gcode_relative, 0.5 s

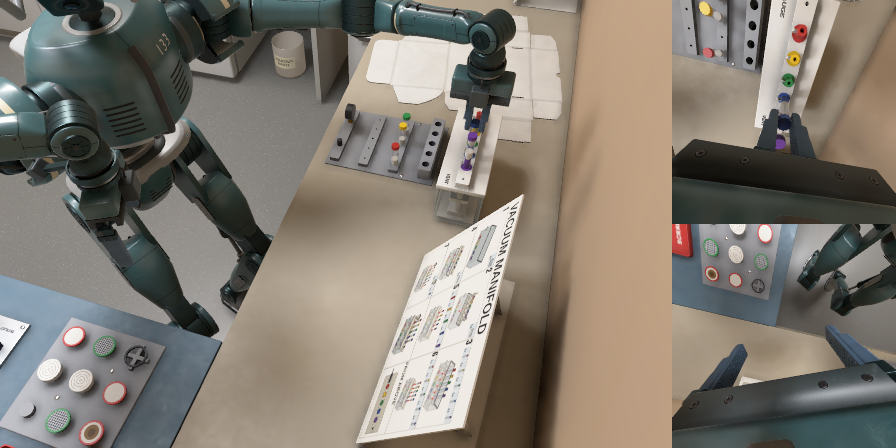R 298 -209 308, 0 -1 -100, -74 68 -1, 110. L 579 413 224, 2 0 -100, 94 35 2, 17. Base. Camera 908 -399 992, -41 46 -79, 78 62 -4

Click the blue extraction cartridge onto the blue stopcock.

T2 G91 G1 X1.2 Y-1.7 Z8.8 A0.0 B0.0 C0.0 S0.0
